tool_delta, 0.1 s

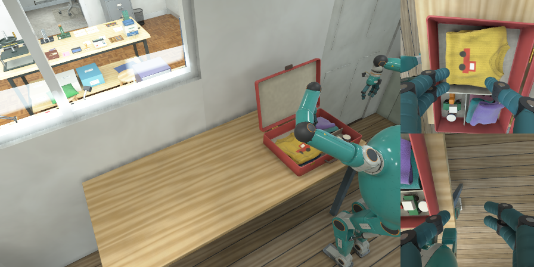R 968 1088 1457, -2 100 -5, 89 4 45, 48, tips 0 -33 146, 12 32 147, -12 32 147. L 507 1061 1199, -1 100 0, -47 -1 88, 50, tips 0 34 146, 12 -33 147, -12 -33 147. Base. Camera 1334, -6 67 74, 100 9 0

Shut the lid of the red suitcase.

R520499494509491512509t500496500i500505500m500505500 L514496501500500500501t500500500i500500500m500500500
